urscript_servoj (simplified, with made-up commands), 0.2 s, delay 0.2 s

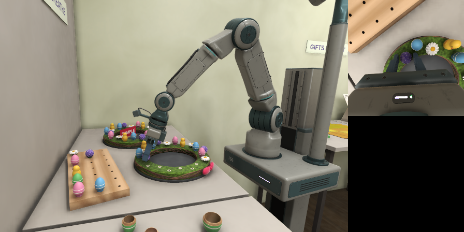R joints -18 29 -29 115 23 23 -3, 574 -72 58, 29 -12 -95, -38 -92 0, 40. Torso joints 465. Base. Camera 753 641 358, -37 -91 -19, -93 37 3
servoj([-0.3078, 0.5110, -0.5039, 2.0028, 0.3934, 0.4006, -0.0538])
rq_move(163)
set_torso([0.465])
set_base([0.000, 0.000, 0.0000])

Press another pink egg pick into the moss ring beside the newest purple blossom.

servoj([-0.3786, 0.4593, -0.5786, 1.9477, 0.3268, 0.5136, 0.0200])
